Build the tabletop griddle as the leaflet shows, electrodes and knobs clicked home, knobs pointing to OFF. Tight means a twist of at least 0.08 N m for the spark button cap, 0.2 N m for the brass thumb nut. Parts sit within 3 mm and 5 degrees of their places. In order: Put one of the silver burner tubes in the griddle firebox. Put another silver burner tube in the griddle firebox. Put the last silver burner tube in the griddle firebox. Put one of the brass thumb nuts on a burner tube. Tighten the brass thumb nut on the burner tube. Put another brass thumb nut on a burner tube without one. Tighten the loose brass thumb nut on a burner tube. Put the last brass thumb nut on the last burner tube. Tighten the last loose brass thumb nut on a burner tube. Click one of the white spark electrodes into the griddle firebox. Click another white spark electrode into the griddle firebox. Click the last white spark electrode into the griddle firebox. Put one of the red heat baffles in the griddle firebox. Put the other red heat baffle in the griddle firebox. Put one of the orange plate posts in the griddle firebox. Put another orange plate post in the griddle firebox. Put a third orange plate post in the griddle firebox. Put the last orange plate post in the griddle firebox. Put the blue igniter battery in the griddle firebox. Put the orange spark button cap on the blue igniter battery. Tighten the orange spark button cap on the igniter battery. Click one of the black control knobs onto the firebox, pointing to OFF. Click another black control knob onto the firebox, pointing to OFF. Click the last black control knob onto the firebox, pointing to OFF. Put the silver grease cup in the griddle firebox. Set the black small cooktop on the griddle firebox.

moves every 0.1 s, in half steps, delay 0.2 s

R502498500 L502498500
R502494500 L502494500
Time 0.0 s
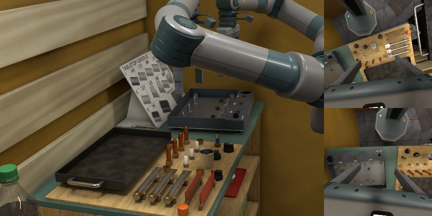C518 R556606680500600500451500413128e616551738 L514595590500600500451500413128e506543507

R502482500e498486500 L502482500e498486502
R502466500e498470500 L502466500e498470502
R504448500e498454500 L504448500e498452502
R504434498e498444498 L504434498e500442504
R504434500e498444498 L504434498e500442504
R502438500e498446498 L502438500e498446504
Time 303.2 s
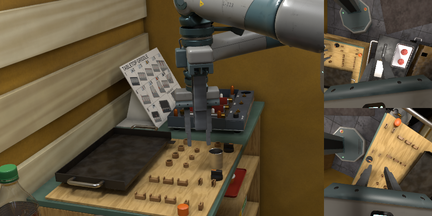C518 R517635565501600501400501497046e525579648 L515585477500600500504500400027e574529417

R454504333498488502500
R453514337498490502500
R456530355
R464550380
R473566418
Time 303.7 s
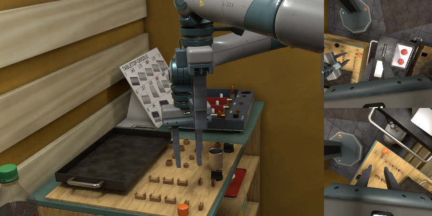C518 R507637531501600501401501489046e523577614 L515585477500600500504500400027e574529417

R484574455
R493568485
R498552498
R500532502
R500516502
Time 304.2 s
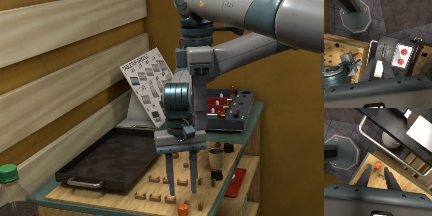C518 R504650521500600501401501489046e526582602 L515585477500600500504500400027e574528418

hold
hold
hold
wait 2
R502498504
R502498506
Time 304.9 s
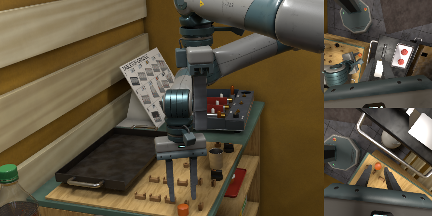C518 R504652521500600500401500489046e526583603 L515585477500600500504500400027e574529418

hold
hold
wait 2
R500508502
R500522504
R500540504
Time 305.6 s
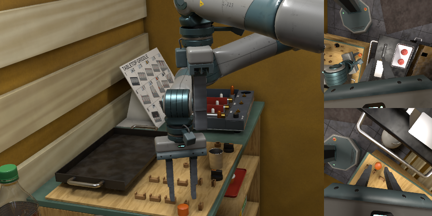C518 R504653521500600500401500489046e526583603 L515585477500600500504500400027e574529418

R502550502
R502546502
R502536502
R502520502
R502508502
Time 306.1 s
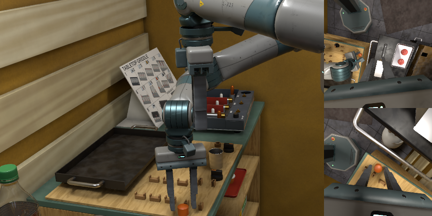C518 R504661521500600501401500489046e527588603 L515585477500600500504500400027e574529418

hold
hold
hold
R502498502500500500460
R502498502500500500460
R502498502500500500465
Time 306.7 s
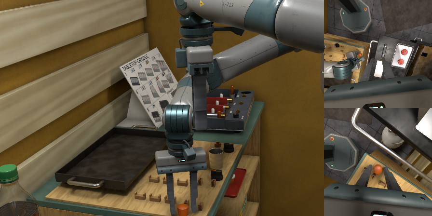C518 R504663521500600500401500489035e528588603 L515585477500600500504500400027e574529418

hold
R502490502
R502478502
R502452502
R502418504
R505388518
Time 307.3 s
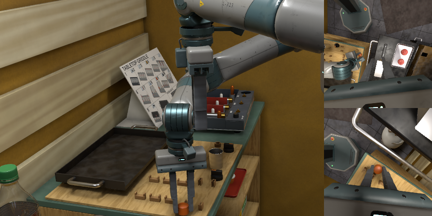C518 R504660521500600501401500488030e527587603 L515585477500600500504500400027e574529418

R514370545e476442546
R525376582500498500500e475450582
R536402620500496498500e479468618
R542436649500494498500e490488643
R548464667502492498500e501500658
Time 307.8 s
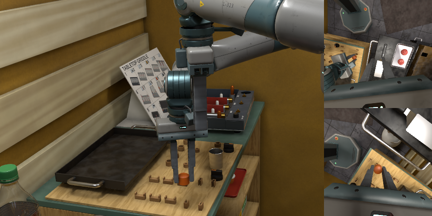C518 R506638531499600500401499488030e523577615 L515585477500600500504500400027e574529418

R548484675502490498500e511504666
R550494677502488498500
R550498677502486498500
R550500677502484498500
R552500676502484498500
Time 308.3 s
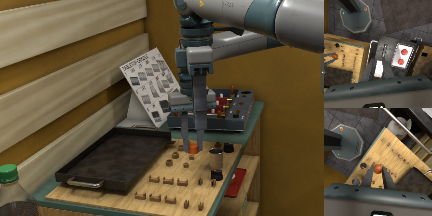C518 R514633560499600499402499482030e524577641 L515585477500600500504500400027e574529417

R556500676502484498500
R560502676502484498500
R564502673502484498500
R568502671502484498500
R572500669502484498500
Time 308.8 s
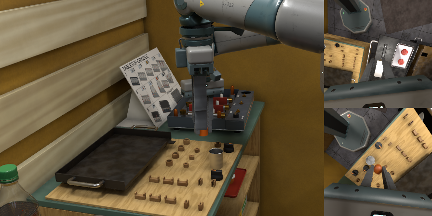C518 R525633595499600500404499471030e535576675 L515585477500600500504500400027e574529417

R576500666502484498500
R580500666502482498500
R580500664502484498500
R582500664502484498500
R579500662500486498500
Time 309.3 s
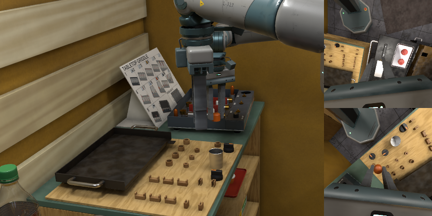C518 R540634631499600500409499459030e567571712 L515585478500600500504500400027e574529417

R579502662500488500500
R577506654500490500500
R572514641
R560524618502496500500
R547536590
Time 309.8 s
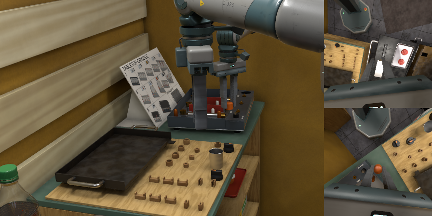C518 R556635662500600499412499452030e608559729 L515585478500600500504500400027e574529417

R533540562
R519536535
R509526515
hold
hold
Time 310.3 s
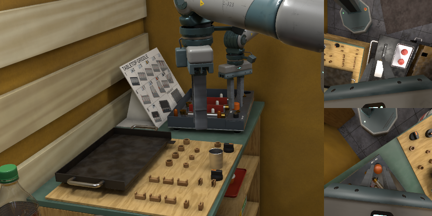C518 R562642675500600500413500451030e622553731 L515585478500600500504500400027e574529418

hold
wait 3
R502500496
hold
hold
hold
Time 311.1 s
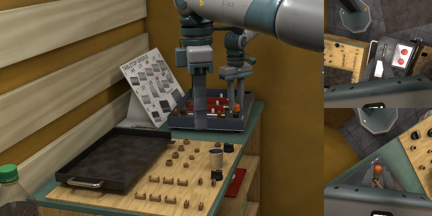C518 R562643675500600500413500451030e622553731 L515585478500600500504500400027e574529418

R502498498
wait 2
R502500500
R502504500
R502508500
R502510500
R502510500
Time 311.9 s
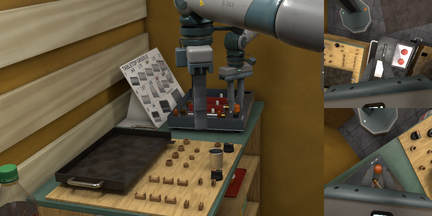C518 R562644675500600500413500451030e621554731 L515585478500600500504500400027e574529418

R504512500
R504512500
R502512500
R502510500
R502498500
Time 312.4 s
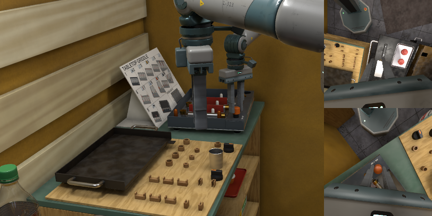C518 R562646675500600500413500451030e621554731 L515585478500600500504500400027e574529418

hold
hold
hold
hold
hold
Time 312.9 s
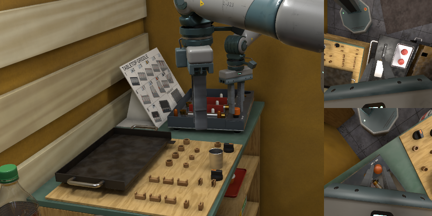C518 R562646675500600500413500451030e621554731 L515585478500600500504500400027e574529418

R502498498
R500498498
R500496496
R500500498
R500504498
R502508500
R502512500
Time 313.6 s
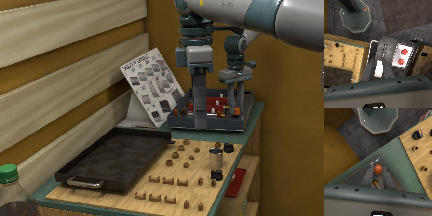C518 R562646674500600500413500451030e620554731 L515585478500600500504500400027e574529418

R502498500
hold
hold
hold
hold
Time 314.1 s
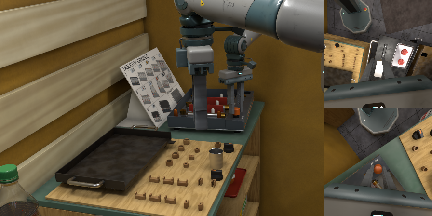C518 R562646674500600500413500451030e620554731 L515585478500600500504500400027e574529418

hold
hold
R502500498
R502502498
R502506498
hold
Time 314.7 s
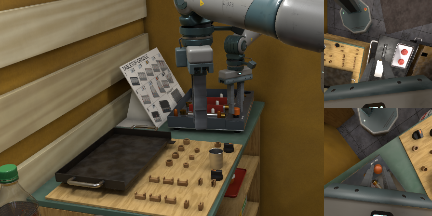C518 R562646675500600500413500451030e620554731 L515585478500600500504500400027e574529418

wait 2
R502504500
hold
R504504498
hold
R502504498
R500504496
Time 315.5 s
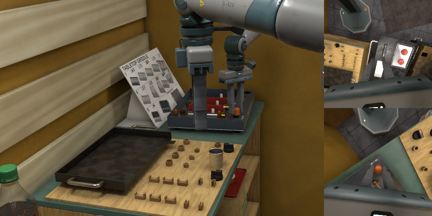C518 R562646674500600500413500451030e620554731 L515585478500600500504500400027e574529418

R500504498
hold
R500504500
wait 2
R500504502
R502504504
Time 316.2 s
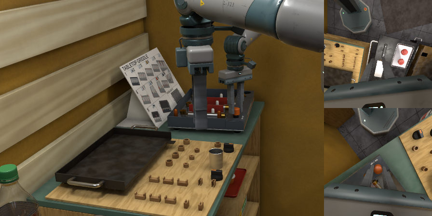C518 R562646674500600500413500451030e620555731 L515585478500600500504500400027e574529418

R504504502
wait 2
R506504500
hold
R506504498
R506504496
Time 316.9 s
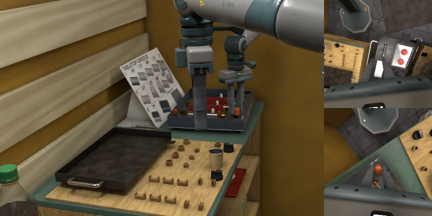C518 R562646675500600500413500451030e621554731 L515585477500600500504500400027e574529418

hold
R504506494
R504502498
R504502498
R504502500
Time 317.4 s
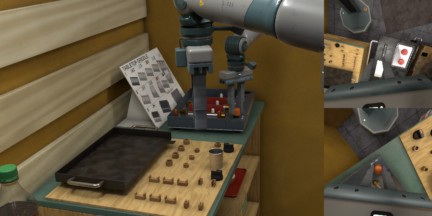C518 R562647675500600500413500451030e620555731 L515585478500600499504499400027e574529418

R504502500500500500500
R504504500
R502504500502500500500
R504506498
R502506500
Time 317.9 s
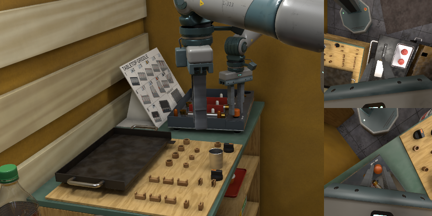C518 R562648675500600500413500451030e620554731 L515585478500600500504500400027e574529418

R502508500
hold
R502506500
hold
R502504500500500502500
R502498500500500500500
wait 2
